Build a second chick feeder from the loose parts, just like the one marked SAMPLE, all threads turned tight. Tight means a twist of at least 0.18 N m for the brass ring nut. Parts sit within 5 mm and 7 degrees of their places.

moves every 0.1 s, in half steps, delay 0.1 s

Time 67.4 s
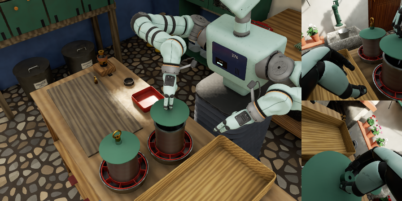C541 R511666434498600501476501403018t512524604i518554605m503554605e484628523 L552666407464582545578500563023t512486605i513436605m505464562e660632405

R500520508498500498500
R500518506498500498500
R500516504
R500516504
R500516504
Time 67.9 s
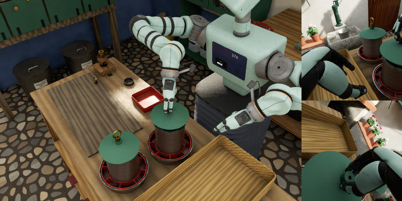C541 R511672435499600500476500403018t512524604i518554605m503554605e482631524 L552666407464582545578500563023t512486605i513436605m505464562e660632405

R500516504
R500516504
R500516504
R500514504
R500510504t502511497i500492498
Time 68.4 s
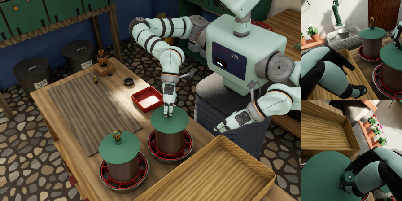C541 R511677435499600500476500403017t512524604i518554605m503554605e481634524 L552666407464582545578500563023t512486605i513436605m505464562e660632405

R500504502t500504499i500497499m500499499
Rt500499500i500501500m500501500
Rt500499500m500502500
Rt500498500i500502500m500502500
Rt500498500i500502500m500503500
Rt500495500i500507500m500506500
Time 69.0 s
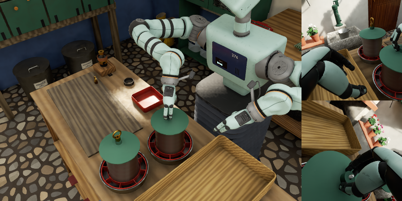C541 R511679435499600500476500403022t512521604i518556605m503556605e481635524 L552666407464582545578500563023t512486605i513436605m505464562e660632405

R502498504i500506500
hold
Rt501499500
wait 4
R500496504
hold
R498496504
hold
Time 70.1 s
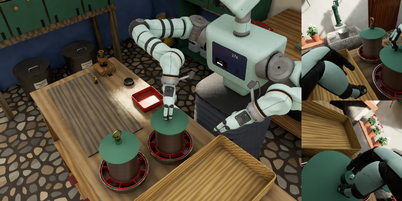C541 R511679435499600500476500403032t513517604i518562605m503561605e481635524 L552666407464582545578500563023t512486605i513436605m505464562e660632405

R500498504
hold
R500494504
R500482504
R500468504i500499500
R496450510498502500500t500501500m500499500
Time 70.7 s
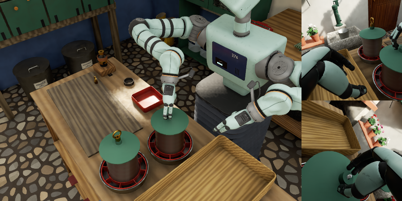C541 R510677436499600500476500403032t513517604i518562605m503561605e481635525 L552666407464582545578500563023t512486605i513436605m505464562e660632405

R487440520498504500500 L500498504
R461456547500510500500 L494498508502498502500
R436480574500518500500 L486498514506496506500
R421500592500522500500 L475502521510492512500
R415514602502524500500 L465506527512488516500
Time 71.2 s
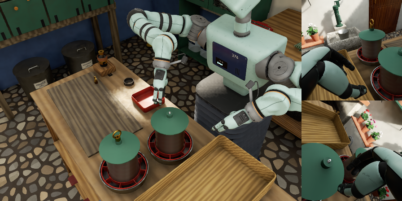C541 R502667445499600499468499405030t513518604i518561605m503561605e478629536 L550666408462580546577500564023t512486605i513436605m505464562e659633404

R413522603502524500500 L459506533517486520500
R415528600502524500500 L457506535519484521500
R415532600502524500500 L455508537519484521500
R415534600502524500500 L453510537519484521500
R415536600502526500500 L453508535519484521500
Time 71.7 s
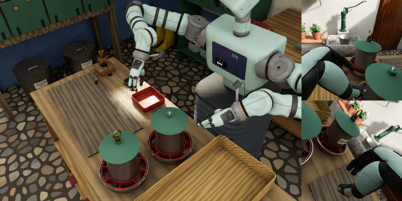C541 R479674472499600499448499415030t513518604i518561605m503561605e475632566 L538669417442564551568502574023t512486605i513436605m505464562e652643397

R417536600502526500500 L455508535519484523500
R417534598502524500500 L457508535519486521500
R417532598500524500500 L457510533517488518500
R417532598500524500500 L461512529510490514500
R417532598502524500500 L465516527506494508500
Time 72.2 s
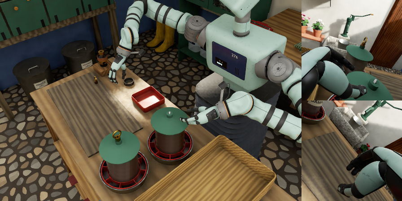C541 R455684499500600499429499429030t513518604i518561605m503561605e482636590 L524671426426542552557500582023t512486605i513436605m505464562e636667392

R419532598502526500500 L473516521
R419534598500526500500 L480512515500498502500
R419534596500524502500 L490506510
R419532596500524502500
R419530596500524502500
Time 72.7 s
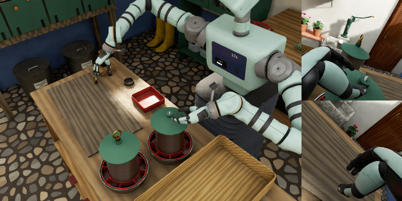C541 R429695529500600499414500449030t513518604i518561605m503561605e489636602 L517675431422538550554500584023t512486605i513436605m505464562e626678393

R423532592502524502500
R436536576502520500500
R452538555500514500500e488510488
R473536529500508502500
R492528510
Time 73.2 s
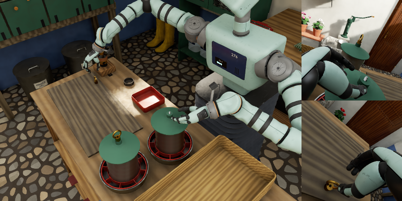C541 R411706550501600499406500466030t513518604i518561605m503561605e489639602 L517675431422538550554500584023t512486605i513436605m505464562e626678393

R502516500
hold
hold
hold
hold
hold
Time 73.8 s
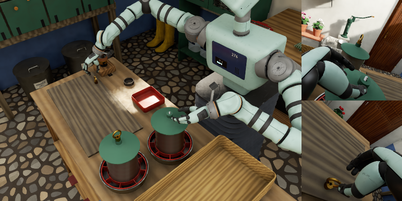C541 R410709551500600500406500466030t513518604i518561605m503561605e488640601 L517675431422538550554500584023t512486605i513436605m505464562e626678393

R504496498
R504494496
R504494498
hold
hold
R504508500500498500500
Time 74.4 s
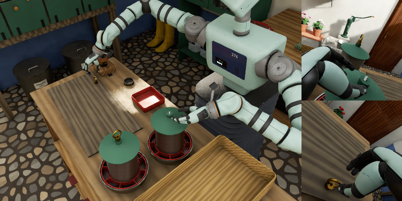C541 R411709550500600500406500466030t513518604i518561605m503561605e488640601 L517675431422538550554500584023t512486605i513436605m505464562e626678393

R506520500500494500500
R504536500500492500500
R504546500500492500500t500502500i500497500m500498500
R504544498t500504500i500495500m500496500
R504534500t500504500i500495500m500496500
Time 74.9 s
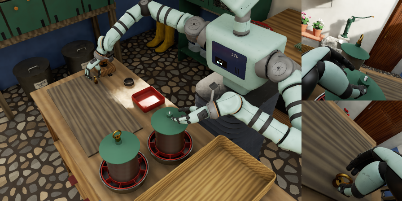C541 R411717550500600500408500461030t513518604i518561605m503560605e486643600 L517675431422538550554500584023t512486605i513436605m505464562e626678393

R504526500t500504500i500494500m500496500
R504518500t500504500i500494500m500496500
R504508500t500504500i500494500m500496500
Rt500504500i500494500m500496500
Rt500504500i500494500m500496500
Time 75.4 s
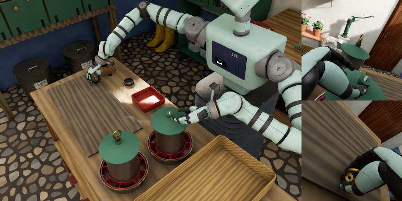C541 R411725550500600500408500461016t513524604i518551606m503554605e485646599 L517675431422538550554500584023t512486605i513436605m505464562e626678393

Rt500499500i500499499m500496500
Rm500495500
Rt500505499i499495499m501500500
Rt501513497i499491498m501499499
Rt501517495i499488497m500498498
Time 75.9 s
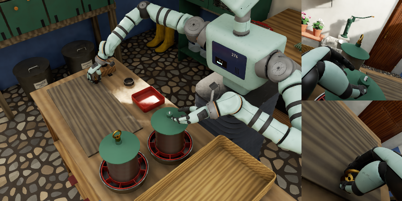C541 R411725550500600500408500461014t513523605i518550605m503550605e485646599 L517675431422538550554500584023t512486605i513436605m505464562e626678393

R502494500 L502498500
R502482500m500496498 L494502504
R506466496500498500500i499488495m501495498 L486508510t500496500i500503500
R521450477500488500500t502515495 L478512515500502500500t500494500i500505500
R541440457500478502500 L475514519i500505500
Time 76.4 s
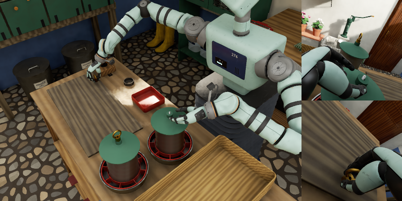C541 R412720549500600500409500459010t512526604i518548606m504551605e485644600 L514677433422538551555500584022t513484605i513437605m505464562e624680394

R562444434500466500500t503517494i499488495m500495498 L477512519t500495500i500505500
R576448416500458500500t503518494i499487495m500494498 L480510517t500496500i500505500
R581450410500454500500t503519493i499486494 L490504508t500496500i500505500
R583450408500454498500 Lt500496500i500506500
R583450408500454498500 Lt500496500i500506500
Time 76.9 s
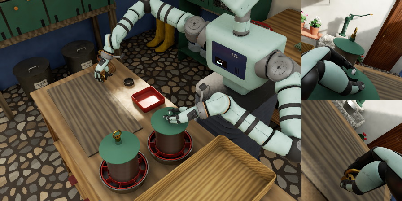C541 R430706529499600500429500430010t513526604i516548606m504550605e488639602 L509680436423538551555500583011t513478605i513444605m505464562e616685396

R583452406500452500500 Lt500496500i500506500
R583452406498452500500e479496467 L500498500t500495500i501506500
R583450408498452498500 L500498502t500499500i500502500e494498498
R583450408500454498500 L500498502t501487496i502514495m500500499e496496500
R583450408500454500500 Lt503475489i505525487m500500497e496500502
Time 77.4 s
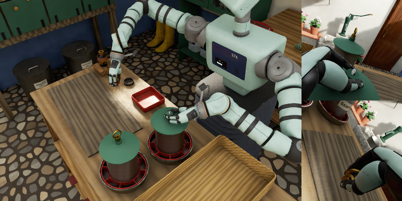C541 R450695506499600500462499408010t513527604i516548606m504550605e484638595 L508680436423538551555500583005t513474605i513449606m505464562e615685396

R583450410500452500500 L500498504t504466482i507532480
R581452410500452498500 L500498504i507529482m500500498
R581452410498454500500 L500496502m500500498
R583450410498454500500 L500496502t502471484i505525485m500500498
R583450410500454500500 Li505524486m500500498
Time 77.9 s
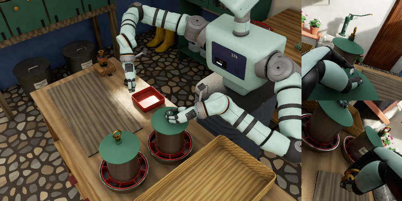C541 R474681478499600500510500401010t513527604i516548606m504550605e476638576 L507680437423538551555500583000t515469603i514456603m505461556e614686396

R581452410500454500500
R581458410498454500500
R583462410498456500500e509496382
R583470410498456500500e520494377
R582478412498456500500
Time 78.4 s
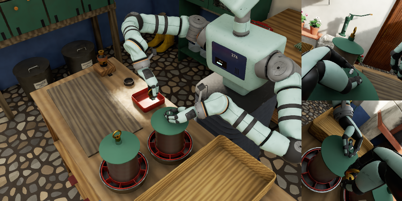C541 R496670452499600500552500414010t513526604i516548606m504550605e474637546 L507680437423538551555500583000t515468602i515456603m505461554e614686397

R570488426498464500500
R554496442498472500500
R531508467498484500500
R512518488498494500500
R502512500t502519494i501485494m500495498
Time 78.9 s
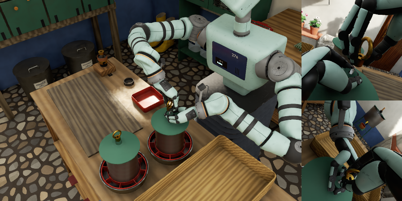C541 R511669436499600500573500431010t513526604i516548606m504550605e482638521 L508680437423538551555500583000t515468602i515456603m505461554e614686397

R502502504498500500500
hold
hold
Rt502519493i498488495m500493497
Ri499495498m501488495
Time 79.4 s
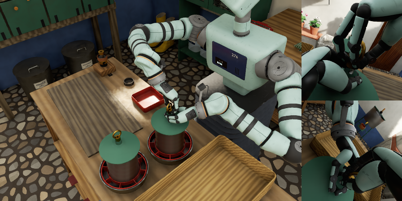C541 R511671435499600499573500432000t513534603i518538602m503550605e481640521 L508680437423538551555500583000t515468602i515456603m505461554e614686397

R498498504t502512495i499494497m500496498 L500498504
R498498506t502494502i500505502m500503502
Rt502498503i500502502m500500503 L500496504m500501499
hold
Rt501502501m500497501
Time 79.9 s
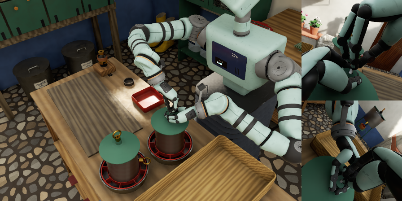C541 R511671436499600499573499432000t512533604i518543605m503546605e481640521 L507680437423538551555500583000t514468602i515456603m505461554e614686397

Rt501503499i499497499m500499499
R502494502t501511496i499492497m500497498
R500480504t502517493i498488495m500495497
R500478504t502511496i499492497m500497499
Rt502502500i500497499m500500501
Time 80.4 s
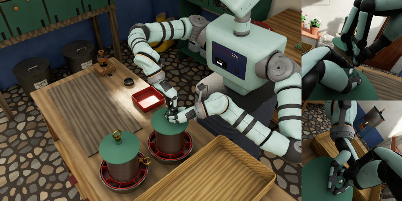C541 R511669436499600499573500432000t511537604i516542605m503542604e481639521 L507680437423538551555500583000t514468602i515456603m505461553e614686397

Rt502501499i502497499
Ri501497499
R498492504t501501499i501499500m500501500
R490482510498502498500t501494500i501507501m500507500
R471482521494506494500t501486501i501515502m500513501
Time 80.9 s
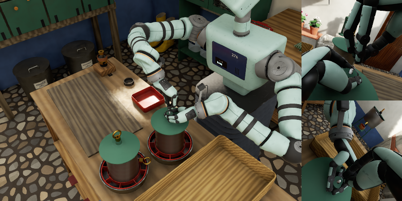C541 R510668436499600499573500432000t512535604i518542606m503543605e482638521 L507680437423538551555500583000t514468602i515456603m505461553e614686397

R441492538490512490500t501483501i501517500m500516500
R417500550486518486500i500516500m500513500
R408504557484520484500i499509498
R405512551481518483500t500498500i499504498m500503500
R409526537479518481500
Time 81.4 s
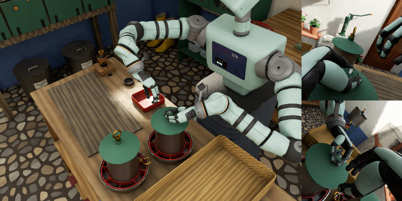C541 R491667447510598485561482423030t513518605i518560606m503560605e474644538 L507680437423538551555500583000t514468602i515456603m505461553e614686397

R420542514477516481500e491560540
R438556492473512483500
R449564477474510485500
R457566471474510485500
R467560473476508487500e519584473
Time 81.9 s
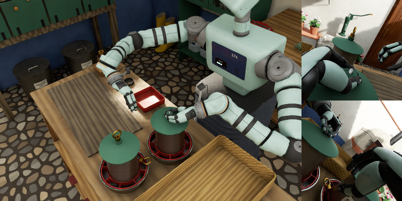C541 R472681446523589461546454424030t513518605i518560605m503561605e472662547 L507680437423538551555500583000t514468602i515456603m505461553e614686397

R477544479482506491500e521568471
R490528488490504494500e515544478
R498510496
R502500500
hold
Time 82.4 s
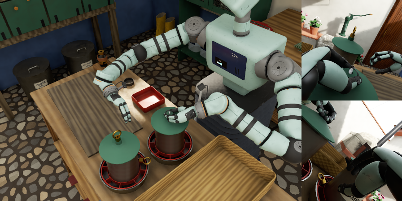C541 R467690441528582450540443428030t513518605i518560605m503561605e476677543 L507680437423538551555500583000t514468602i515456603m505461553e614686397

hold
hold
hold
R504494500
hold
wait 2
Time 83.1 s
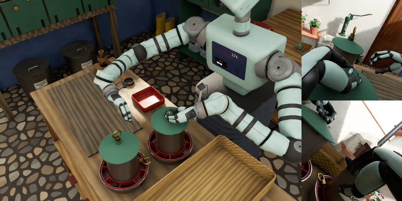C541 R467690441527582450540443428030t513518605i518560605m503561605e476677543 L507680437423538551555500583000t514468602i515456603m505461553e614686397

Lt501483493i502514494
L502496502t500498500i500502500m500500501
Lt500501500i500499500m500500501
Lt500501500
Lt501501499i500500499
Lt501502499i500499499
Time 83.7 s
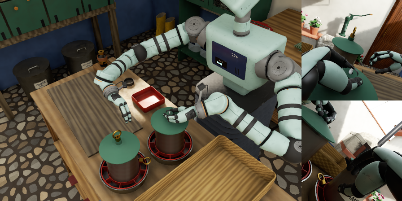C541 R467690441527582450540443428030t513518605i518560605m503561605e476677543 L507680437423538551555500583001t514471603i515453604m505461554e614686397

L502496502t500509501i499490501m500502503
Lt499518501i498480501m500502506
Lt498515502i498480502m500502506
Li499489501m500500506
Lm500501507
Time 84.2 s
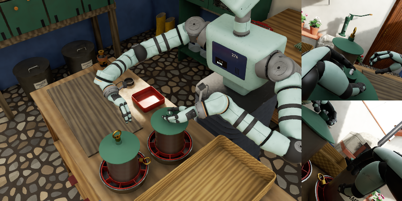C541 R468690441527582450540443428030t513518605i518560605m503561605e476677543 L508680437423538551555500583022t513484604i513437605m505463557e614686397

Lm500501508
Lm499500506
Lm499500505
L500496502
L502494502
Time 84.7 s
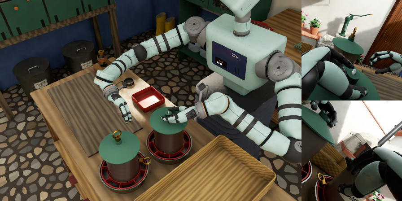C541 R467690441527582450540443428030t513518605i518560605m503561605e476677543 L508680437423538551555500583027t513488604i513434605m505464564e614686397

L504494502m500500502
L504492500
L506492498
L508492498m501500498
L510492498m501500497
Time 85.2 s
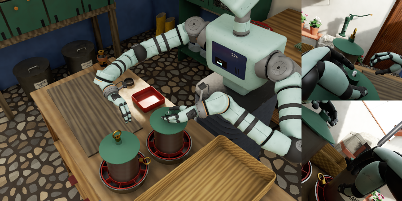C541 R467690441527582450540443428030t513518605i518560605m503561605e476677543 L508679437423538551555500583027t513488604i513434605m505464567e615685396

L510492496
L514488494m500499497
L522484487
L529480479496502500500t500495500i500505500
L537478469490508500500t500489500i500511500m500500499
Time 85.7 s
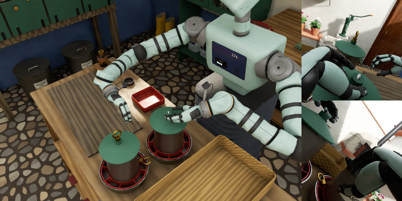C541 R467690441528582450540443428030t513518605i518560605m503561605e476677543 L511677435423538551555500583027t513488604i513434605m505464564e619682395

L533482461482516501500t500488500i500512500
L519492461472522499500t500492500i500506500
L505498464466526499500t501492498i501509498m500500499
L497502466462530499500t500501500i500502500m499500500
L493504466460530499500t500500499i500502500m499500500e506430494
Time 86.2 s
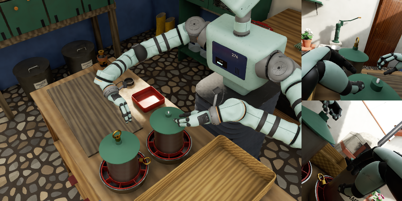C541 R468690441527582450540443428030t513518605i518560605m503561605e476677543 L518674424432549554568516572009t513476604i513445605m505463562e632668392

L493504468462530501500t501489497i502512496m500500499e494426496
L495504472464528501500t500501500i499500500m501500500
L497502478470524499500t500499500i500503499
L497502480474520499500t500492498i501508497m500500499e480436503
L497502478472518501500t500502501i500497501m500500501e484470500
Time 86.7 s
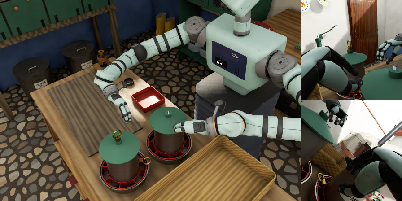C541 R467690441527582450540443428030t513518605i518560605m503561605e476677543 L516677416446567551584535542003t513473603i513451604m506463562e632648391

Re502502494 L495504476466522499500t500494499i500504499m500500499e486518496
L493504476464528499500t499505502i498491503m500500501e482554493
L495504474462532501500e478552495
L493512474460532499500
L489510474460530499500
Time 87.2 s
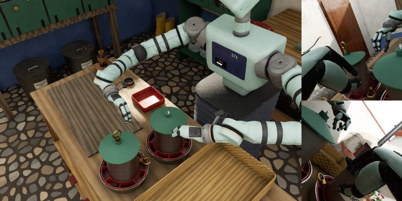C541 R467690441527582450540443428030t513518605i518560605m503561605e476677543 L515679408457581539590544509002t513472604i513450605m506463562e628652390

L483518478462530499500i500499500
L473526483462528501500
L466536491464526501500
L456546507476516499500
L447554522488506500500
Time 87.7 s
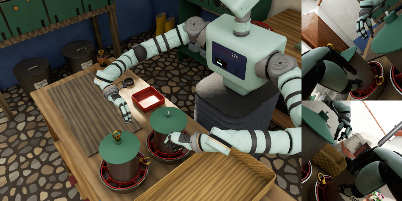C541 R467690441527582450540443428030t513518605i518560605m503561605e476677543 L509687401465592519586540468005t512474604i513448605m506463562e616660390

L445556530494502500500
L449556531498500500500
L459550525
L473544519
L482536513e476520513
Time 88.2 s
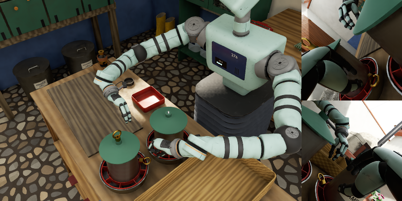C541 R467690441527582450540443428030t513518605i518560605m503561605e476677543 L495703407466593515585537463005t512474604i513448605m506463562e602669394

L490528508e482514511
L496514504
hold
hold
hold
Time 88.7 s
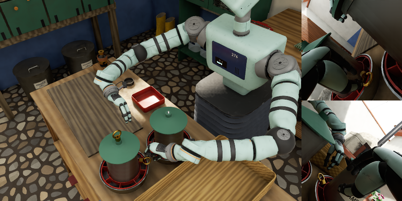C541 R467690441527582450540443428030t513518605i518560605m503561605e476677543 L492710409466593515585538463005t512474604i513448605m506463562e599672396

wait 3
L504496502
hold
hold
L500498502
L498508504
L498518504
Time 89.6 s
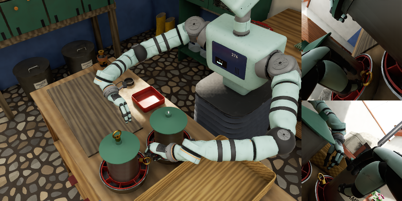C541 R467690441527582450540443428030t513518605i518560605m503561605e476677543 L492710409465593515585538464005t512474604i513448605m506463562e599672396

L496522504
L496522506
L498518506
L500514504
L500512504
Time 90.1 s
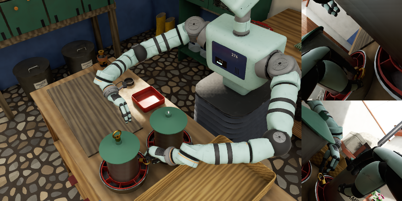C541 R467690441527582450540443428030t513518605i518560605m503561605e476677543 L490716410466593515585538464005t512474604i513448605m506463562e597676397

L498510504
L500504502
hold
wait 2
Lt500495500i500505500
L502498502
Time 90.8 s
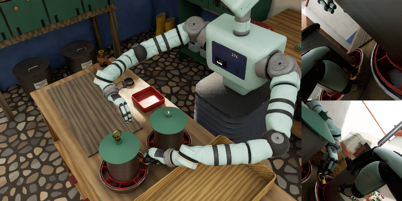C541 R467690441527582450540443428030t513518605i518560605m503561605e476677543 L490719410465593515585538464005t512474604i513448605m506463562e596678398

hold
Lt501496500i501506500
Lt500496500
Lt500496500i501507499
Lt500496498i501507497
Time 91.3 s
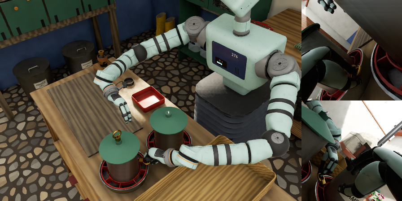C541 R467690441527582450540443428030t513518605i518560605m503561605e476677543 L490719410465593515585538464000t513469605i513452606m505463562e596678398

Lt502487494i503516493m500500498
Lt503478490i505523488m500500497
Lt503477489i504524487
Lt503481491i503520489m500500497
Lm500500497
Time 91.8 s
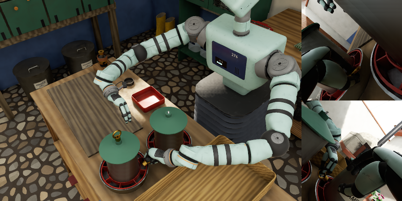C541 R467690441528582450540443428030t513518605i518560605m503561605e476677543 L490719410466593515585538464000t511464603i515458604m505463560e596678398

Lt506487494i502515492
Lt507488495i502511494m500500497
hold
Lt507488495m500500497
Lt507487494i502512494
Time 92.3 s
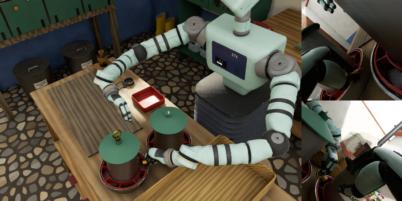C541 R467690441527582450540443428030t513518605i518560605m503561605e476677543 L490719410466593515585538464000t508460601i516463602m506463556e596678398

Lm500500498
Lt507486494i502513493m500499498
Lt508485493
Li503514492
L502492502t508485493
